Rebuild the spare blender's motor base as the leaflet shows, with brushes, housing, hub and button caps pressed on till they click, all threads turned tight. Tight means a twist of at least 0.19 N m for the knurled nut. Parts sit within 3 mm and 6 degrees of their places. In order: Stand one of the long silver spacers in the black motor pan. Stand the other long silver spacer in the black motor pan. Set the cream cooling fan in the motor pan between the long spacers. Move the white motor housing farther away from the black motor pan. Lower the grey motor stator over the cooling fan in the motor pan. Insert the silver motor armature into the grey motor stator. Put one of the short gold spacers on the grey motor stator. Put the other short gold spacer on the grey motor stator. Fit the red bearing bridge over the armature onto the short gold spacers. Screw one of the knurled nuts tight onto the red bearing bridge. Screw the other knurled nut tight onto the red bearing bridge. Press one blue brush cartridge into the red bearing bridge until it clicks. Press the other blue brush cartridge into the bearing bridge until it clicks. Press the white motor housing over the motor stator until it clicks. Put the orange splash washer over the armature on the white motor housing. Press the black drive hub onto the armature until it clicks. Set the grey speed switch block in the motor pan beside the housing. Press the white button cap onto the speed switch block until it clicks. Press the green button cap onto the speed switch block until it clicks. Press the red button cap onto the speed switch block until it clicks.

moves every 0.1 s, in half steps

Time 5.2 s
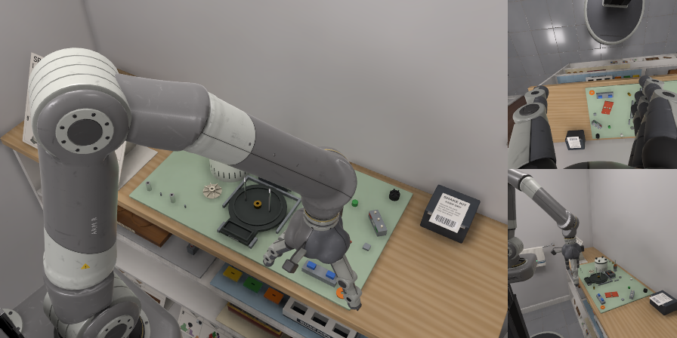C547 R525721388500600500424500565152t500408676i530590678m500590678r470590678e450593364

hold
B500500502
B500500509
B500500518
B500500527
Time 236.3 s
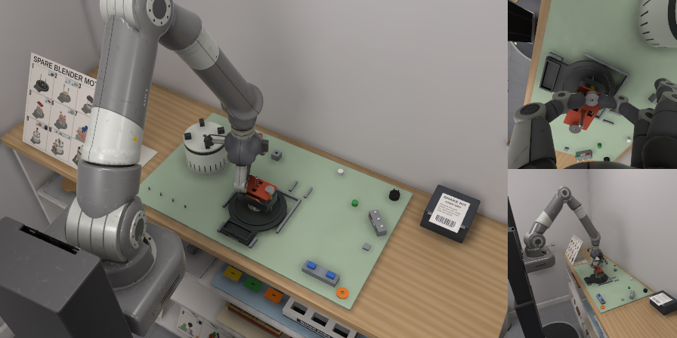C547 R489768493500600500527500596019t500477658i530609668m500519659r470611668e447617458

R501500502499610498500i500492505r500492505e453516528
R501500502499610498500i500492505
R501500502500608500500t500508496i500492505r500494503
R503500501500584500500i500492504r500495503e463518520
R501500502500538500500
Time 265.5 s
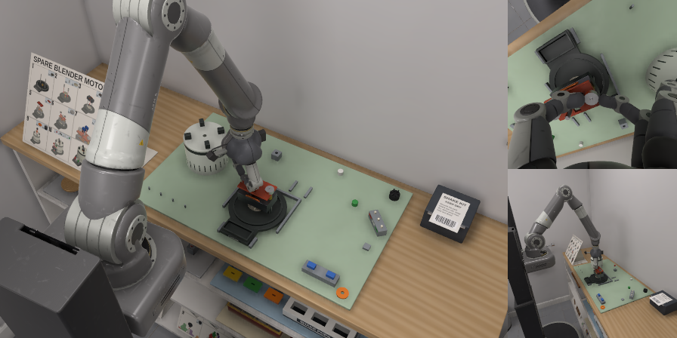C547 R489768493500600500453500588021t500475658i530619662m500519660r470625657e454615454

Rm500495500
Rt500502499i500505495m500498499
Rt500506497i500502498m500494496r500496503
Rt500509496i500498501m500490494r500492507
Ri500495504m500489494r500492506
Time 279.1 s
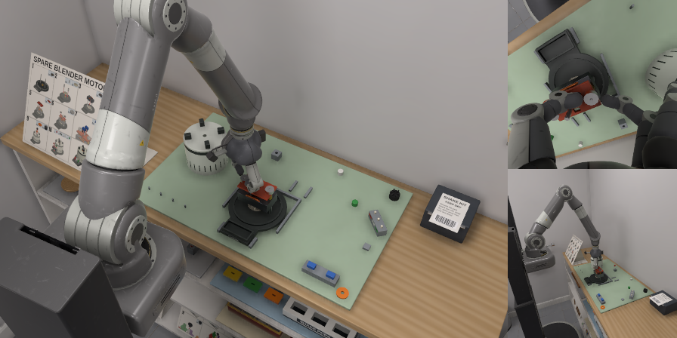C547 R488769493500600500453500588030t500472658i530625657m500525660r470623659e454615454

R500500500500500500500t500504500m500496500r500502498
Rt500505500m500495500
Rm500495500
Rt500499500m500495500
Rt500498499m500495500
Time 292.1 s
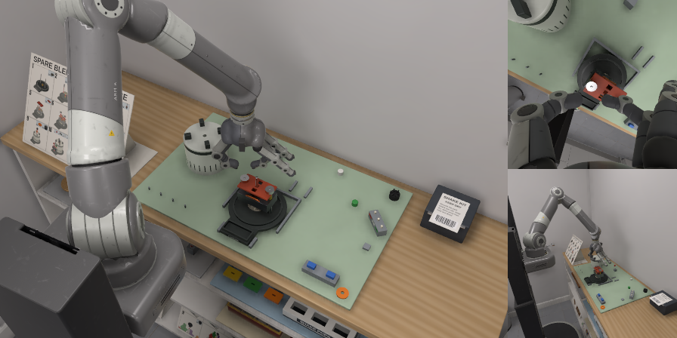C547 R489756493500600500600500497030t500472658i530621660m500525660r470624658e428617460

Rt500500501
Rt500493508m500508507
Rt500475518i500502498m500528518
Rt500451520m500550519
Rt500449512i500503497m500554510
Rt500462502
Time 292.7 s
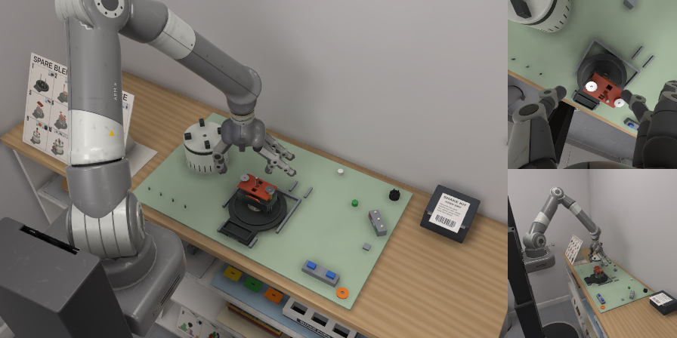C547 R489756493500600500600500497120t500431680i530622659m500573681r470625657e428617460

Rt500479497m500517497
Rt500489496
hold
R501500497t500501499i500502498m500497500
R506502493500504500500t500510500m500488500
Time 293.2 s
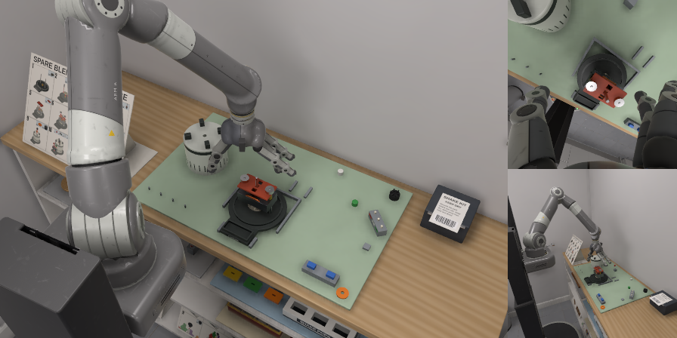C547 R489756493500600500600500497152t500410676i530622659m500589678r470625657e428617460

R512504485500508500500t500512500
R522510468500512500500t500510499i500503497m500490499
R536516453500514500500t500507499m500490499
R546520438500516500500t500506500m500489500
R553524429500518500500t500506500m500488500
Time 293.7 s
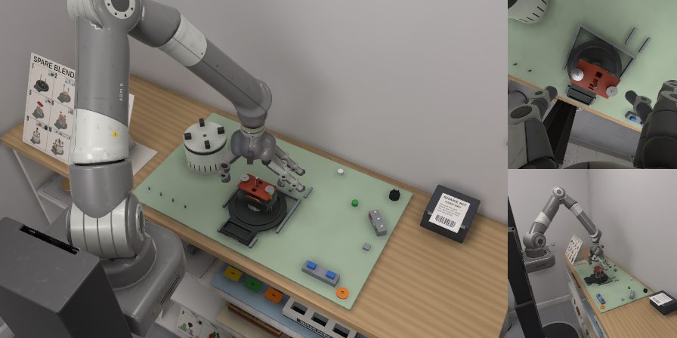C547 R497759483500600500599500485123t500424676i530621661m500570678r470625657e434617460

R557526424500518500500t500507500m500488500
R557526424499518498500t500507499m500488500
R557526424499518498500t500508499m500488500
R557528424500516500500t500508500m500488500e561518503
R557530424500516500500t500509500m500488500
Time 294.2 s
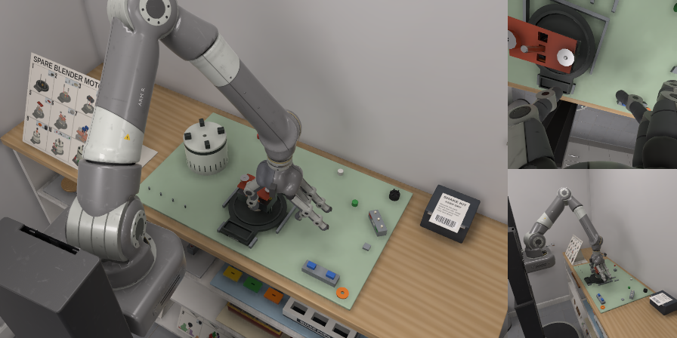C547 R512767462500600500595500469095t500434676i530621661m500552678r470625657e451621461

R555530424500516500500t500509500m500488500
R554530427499516498500t500510500m500488500
R551530430499518498500t500510500m500488500
R544530441500516500500t500510500m500488500
R536528453500512500500t500511500m500488500
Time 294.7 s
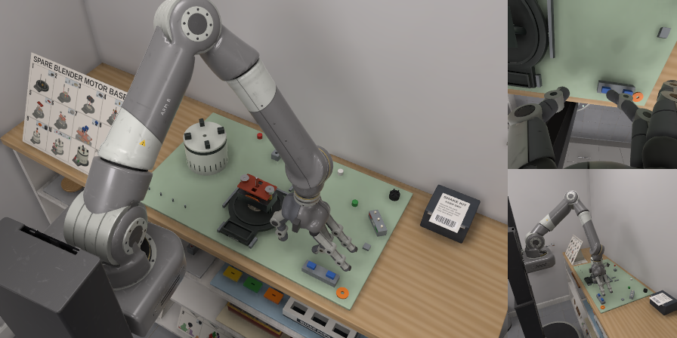C547 R527775443499600500589501454064t500448676i530621661m500534678r470625657e469627459

R527524462499510498500t500512500m500495500
R518520474499510498500t500512500m500495500
R512516485499508498500t500512500m500497500
R507512491500506500500t500512500m500497500
R503508497t500512500
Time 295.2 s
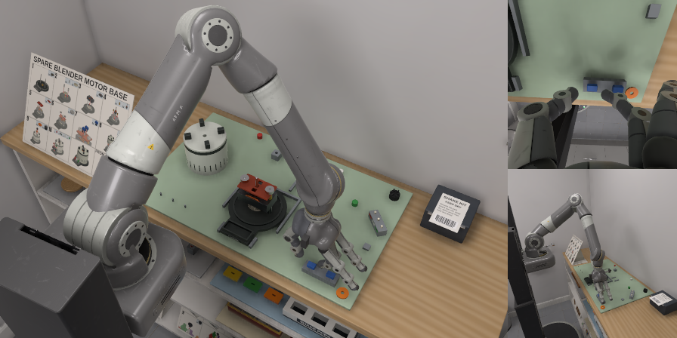C547 R532781436500600500585500447039t500464676i530621661m500526678r470625657e477632458

Rt500505498i500503497m500491497r500498502
Rt500503500i500504496m500499500r500500501
Rt500505499i500504497m500494499r500499501
Rt500511497i500501499m500487496r500496503
Rt500501500i500504496m500501500r500501499
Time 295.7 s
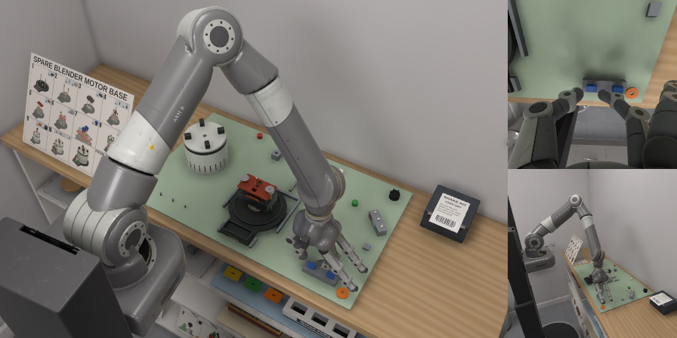C547 R532781436500600500585500447021t500474675i530622660m500518676r470621660e477632458

Rt500499501m500507502r500504496
Rr500503497
Rr500505496
Rr500503497
Rm500501500r500503497
R499502498r500505496
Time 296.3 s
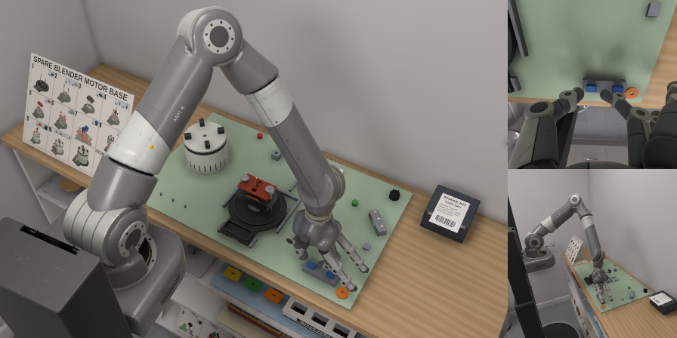C547 R532781436500600500585500447028t500473676i530624657m500524678r470620661e477632458

R497506499499500498500r500505496
R497512499
R500518500
R502518499
R500516500
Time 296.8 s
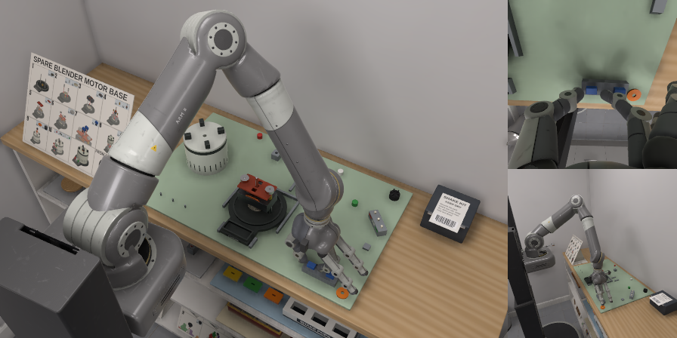C547 R532785436500600499585499447029t500473676i530624657m500525678r470625657e479634458

hold
R500502500
hold
hold
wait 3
Rt500505500m500495500
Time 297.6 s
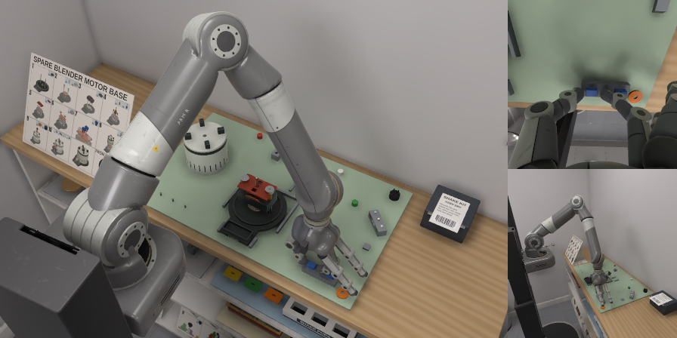C547 R532786436500600499585499447029t500473676i530624657m500525678r470625657e480635458

hold
Rt500505500m500495500
Rt500505500m500495500
Rt500499500m500495500
Rt500503499i500499501m500494498r500499501
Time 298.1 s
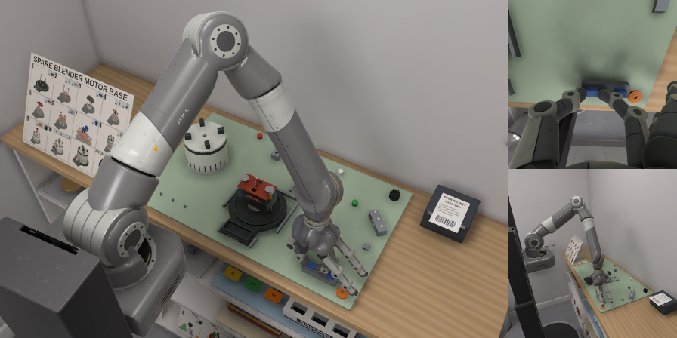C547 R532786436500600499585499447019t500477676i530624657m500519679r470625657e480635458

Rt500510496i500495505m500485494r500496503
Rt500517493i500493506m500477489r500493506
Rt500518493i500493506m500477489r500493506
Rt500518493i500492506m500476489r500492506
Ri500492506r500492506
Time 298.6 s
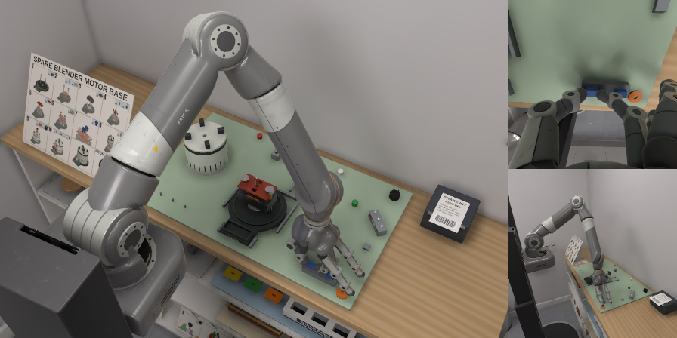C547 R532786436500600499585499447016t500478675i530617664m500517677r470617664e480635458

Ri500492506r500492506
Ri500492505r500492505
R500492500i500492505r500492505
R500478500
R494458507i500494503r500494503
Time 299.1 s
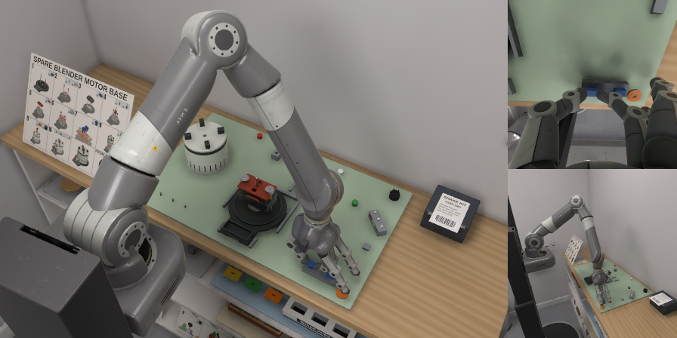C547 R532784436500600499585499447016t500478675i530605672m500517677r470605672e479634458

R483440519
R470430541i500496502r500495502
R449428565i500495502r500495502e405456514
R437432585e390460515
R429440592i500496502r500496502e391468510
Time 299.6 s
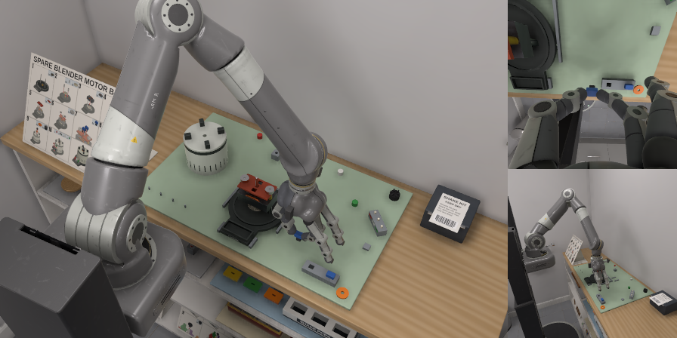C547 R521765449501600500585499447016t500478675i530597675m500517677r470597675e457621459

R427450597e396476508
R426460600e402484506
R425470598501500502500e413494506
R429480592
R441496577
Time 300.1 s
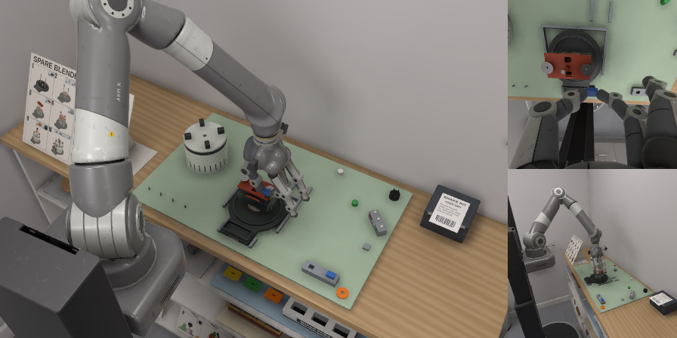C547 R503755473501600500585499447016t500478675i530595676m500517677r470595676e431617461

R458514558
R475522535
R490522514
R497514503
R500506500
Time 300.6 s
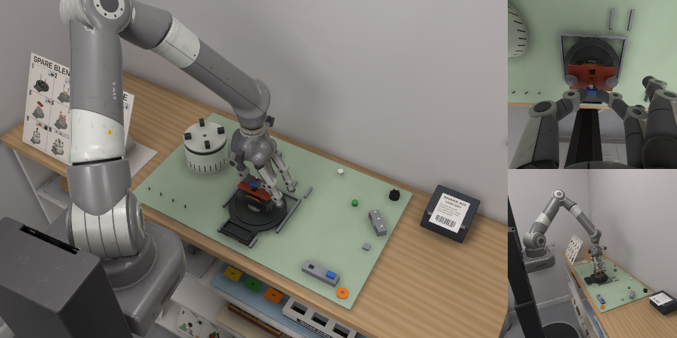C547 R495759484500600500585500447016t500478675i530595676m500517677r470595677e427621464

hold
hold
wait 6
R498502501
R498504501
R500506500
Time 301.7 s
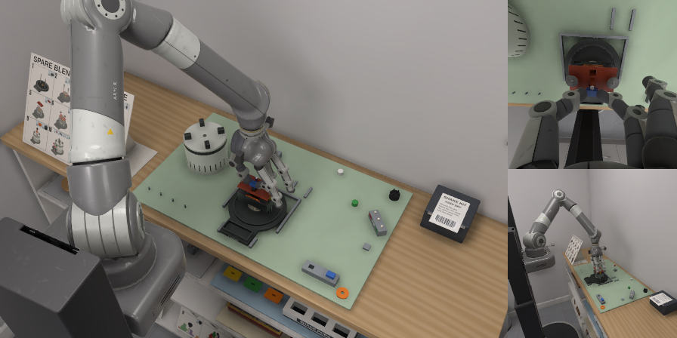C547 R495760484500600500585500447016t500478675i530595676m500517677r470595677e427621464

R500506500
R500508500
R500508500
R500510500
R500512500
